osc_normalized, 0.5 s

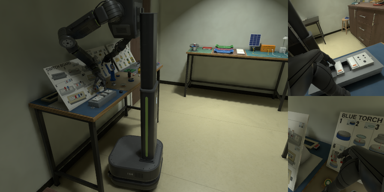R 298 -198 171, 1 59 -80, 100 -5 -3, 61, tips 13 -11 103, 13 89 104, 5 37 62, -8 33 56, -18 33 50. L 225 143 78, 9 42 -90, 100 -8 6, 49, tips 12 3 104, 11 -81 105, 6 -37 62, -8 -34 55, -18 -33 50. Base. Camera -351 1301 567, 19 -90 -40, -98 -21 -1

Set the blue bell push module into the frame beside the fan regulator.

[0.000, 0.000, 0.000, 0.000, 0.000, 0.000, -0.51, 0.000, 0.000, 0.000, 0.000, 0.000, 0.000, 0.000, 0.000, 0.000, 0.000, 0.000, 0.000, 0.000, 0.000, 0.000, -0.003, -0.044, 0.001, -0.294, -0.189, 0.429, -0.24, 0.000, 0.000, 0.000, 0.007, 0.001, 0.000, 0.000, 0.000, 0.000, 0.000, 0.000, 0.000, 0.000, 0.000, 0.000, 0.000, 0.000, 0.000]
